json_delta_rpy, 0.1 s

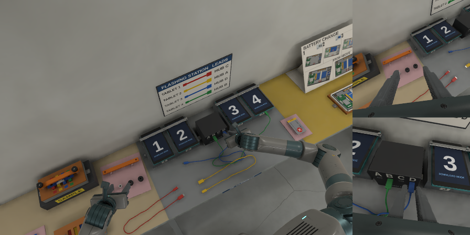R 672 -201 896, 65 1 -76, 1 -100 0, 22. L 578 393 1112, 58 -25 -78, -39 -92 0, 60. Base. Camera 110 217 2179, 52 -14 -84, -43 -90 -11

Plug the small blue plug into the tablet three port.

{"right": {"position": {"x": -5.0, "y": 9.4, "z": 3.6}, "rotation": {"roll": 0.2, "pitch": -0.4, "yaw": 4.0}}, "left": {"position": {"x": -0.3, "y": 0.0, "z": 0.2}}}
